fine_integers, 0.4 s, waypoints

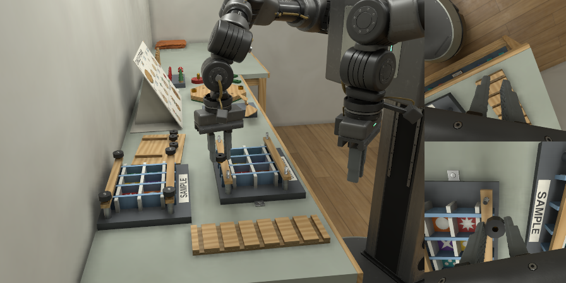R 593 7 872, 0 0 -100, 99 -11 0, 27. L 440 311 922, 0 0 -100, 86 50 0, 17. Base. Camera 982 857 1304, -37 -85 -39, -91 41 -4
59309,668,87172,-23359,-20942,23,2721,44048,31057,92185,15656,27195,13,1714,0,0,0

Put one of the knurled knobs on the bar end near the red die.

58767,3843,86675,-23512,-20895,27,1685,44030,31033,92198,15655,27191,8,1714,2,0,0
